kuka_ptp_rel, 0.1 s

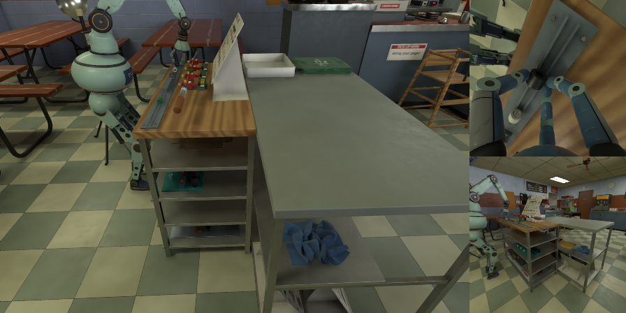R joints -20 35 112 3 37 16, 362 159 850, -20 1 -98, 98 1 -20, 19, tips 0 -41 146, 7 1 146, -3 -1 146. Torso joints 288. Base. Camera 662 -1657 1332, 3 83 -56, 100 -3 0

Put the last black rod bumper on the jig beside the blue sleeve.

GRIP(20.4)
